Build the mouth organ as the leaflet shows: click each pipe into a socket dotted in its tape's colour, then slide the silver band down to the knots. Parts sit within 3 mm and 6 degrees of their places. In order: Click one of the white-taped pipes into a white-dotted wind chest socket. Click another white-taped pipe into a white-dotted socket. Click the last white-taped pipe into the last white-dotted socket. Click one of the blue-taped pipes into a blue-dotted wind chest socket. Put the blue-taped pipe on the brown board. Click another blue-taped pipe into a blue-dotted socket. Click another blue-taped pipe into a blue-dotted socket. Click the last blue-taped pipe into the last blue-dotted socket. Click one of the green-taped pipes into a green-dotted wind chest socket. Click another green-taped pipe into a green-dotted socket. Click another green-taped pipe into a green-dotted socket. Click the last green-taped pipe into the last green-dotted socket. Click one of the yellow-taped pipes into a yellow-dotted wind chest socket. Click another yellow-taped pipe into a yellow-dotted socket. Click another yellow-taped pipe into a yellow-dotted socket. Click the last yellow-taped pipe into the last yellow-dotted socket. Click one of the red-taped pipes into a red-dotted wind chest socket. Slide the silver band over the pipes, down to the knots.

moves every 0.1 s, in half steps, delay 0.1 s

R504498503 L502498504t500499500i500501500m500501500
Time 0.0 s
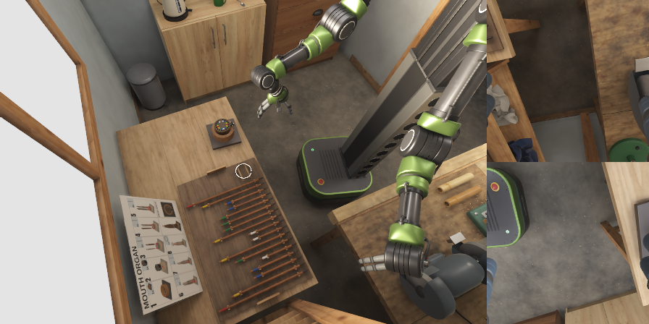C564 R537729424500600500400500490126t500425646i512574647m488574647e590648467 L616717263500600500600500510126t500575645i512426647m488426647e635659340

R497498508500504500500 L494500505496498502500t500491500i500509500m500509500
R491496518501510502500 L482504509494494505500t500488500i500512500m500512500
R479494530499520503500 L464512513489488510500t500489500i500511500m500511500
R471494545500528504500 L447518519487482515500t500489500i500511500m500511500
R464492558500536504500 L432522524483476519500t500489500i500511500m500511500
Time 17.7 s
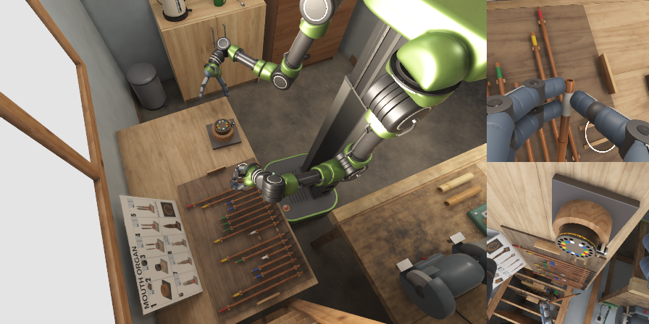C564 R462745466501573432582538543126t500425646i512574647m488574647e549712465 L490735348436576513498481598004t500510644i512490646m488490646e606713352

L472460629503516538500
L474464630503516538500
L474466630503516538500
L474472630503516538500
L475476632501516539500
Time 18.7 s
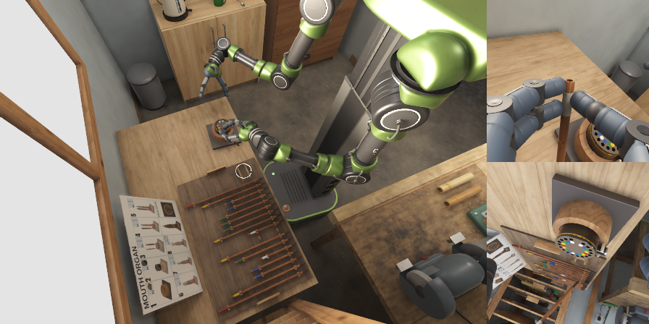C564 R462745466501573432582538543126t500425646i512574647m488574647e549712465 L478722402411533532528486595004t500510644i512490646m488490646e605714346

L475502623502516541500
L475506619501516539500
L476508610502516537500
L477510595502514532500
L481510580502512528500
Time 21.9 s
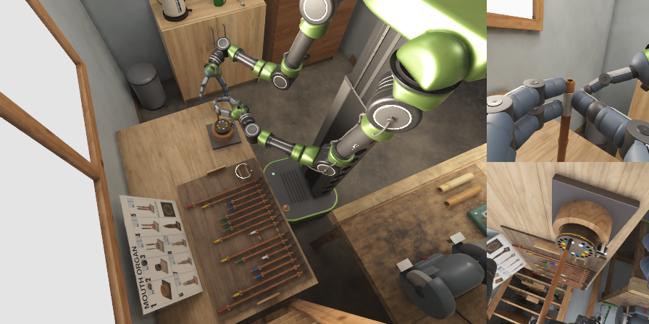C564 R462745466501573432582538543126t500425646i512574647m488574647e549712465 L470726438412495547547499588004t500511645i512490646m488490646e585713355

L498526501499500498500
L498522501
L500516500499500498500
hold
hold
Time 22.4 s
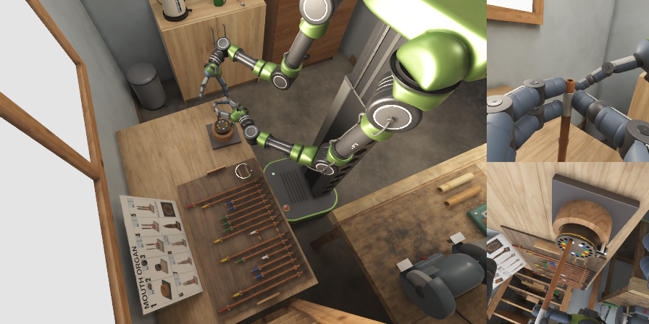C564 R462745466501573432582538543126t500425646i512574647m488574647e549712465 L469731438412497547547499588004t500511645i512490646m488490646e584713356

hold
L502498499t500491496i500509496m500509496
L502496499t500497499i500503499m500503499
Lt500501500i500499500m500499500
L502492499499500498500t500502500i500498500m500498500
L503476501491500486500t500503500i500497500m500497500
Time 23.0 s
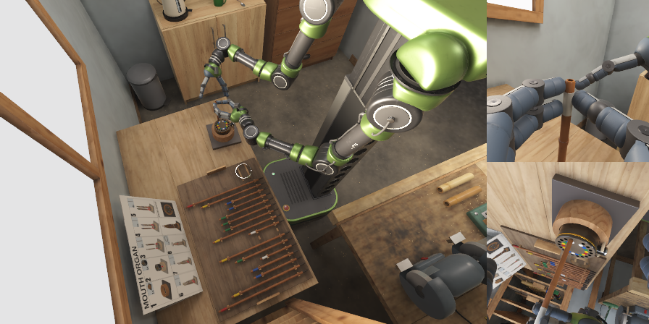C564 R462745466501573432582538543126t500425646i512574647m488574647e549712465 L469731438412497547547499588007t500513645i512489646m488489646e584713356

L501458502484500472500t500504500i500496500m500496500
L499442503479500461500
L496438502477500458500i500497500m500497500
L498444505475498454500t500501500i500498500m500498500
L501456511476498456500t500501500i500498500
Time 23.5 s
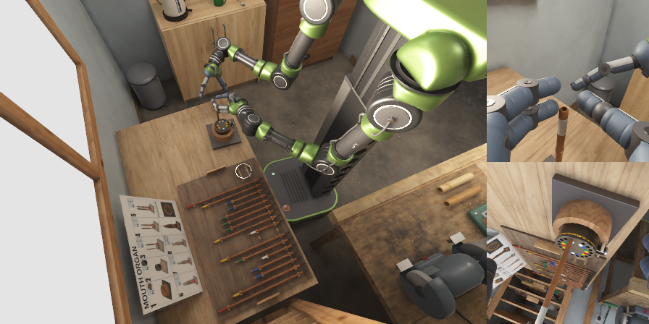C564 R463745466501573432582538543126t500425646i512574647m488574647e549712465 L469722440415524547548500588016t500517645i512484646m488484646e583713356

L508474516481498465500m500499500
L512488516486498476500
L511502513
L508510507
L504520500
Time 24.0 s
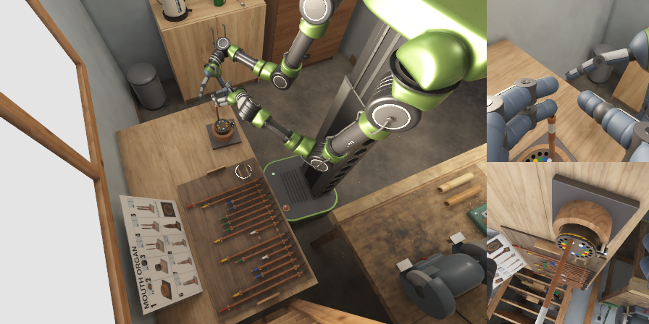C564 R462745466501573432582538543126t500425646i512574647m488574647e549712465 L470720443420542543547500588017t500518645i512483646m488484646e579712359

L504526498
L504528498
L502526499
hold
L504520498m500497501
